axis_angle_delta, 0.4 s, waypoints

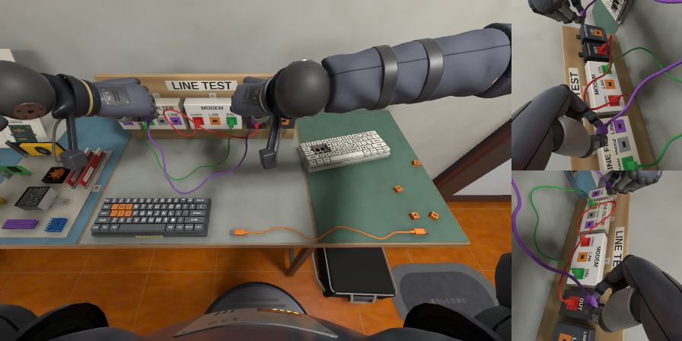R 512 -1 220, 58 -21 -79, 37 93 3, 2, tips 15 34 124, 16 58 126, 7 44 64, -10 43 57, -22 41 52. L 510 260 220, 59 22 -78, -38 93 -2, 1, tips 13 -36 125, 15 -59 127, 7 -45 63, -10 -43 56, -22 -42 51. Base. Head 0 54. Camera 123 0 535, 59 0 -81, 0 -100 0

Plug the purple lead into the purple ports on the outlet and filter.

right position: 1.3 9.9 -2.1; rotation: 0.05 -0.03 1.00 12.9; gripper: 0.0; thumb: 0.2 1.8 -0.6; index: 0.3 -1.8 -0.7; middle: 0.0 0.0 -0.1; ring: 0.0 0.0 0.0; little: 0.1 -0.1 0.0
left position: 1.3 5.8 -2.2; rotation: -0.02 0.00 -1.00 12.8; gripper: 0.0; thumb: 0.3 -1.3 -0.4; index: 0.2 1.4 -0.4; ring: 0.0 0.0 0.0; little: 0.1 0.1 0.0
base: 0.0 0.0 0.0
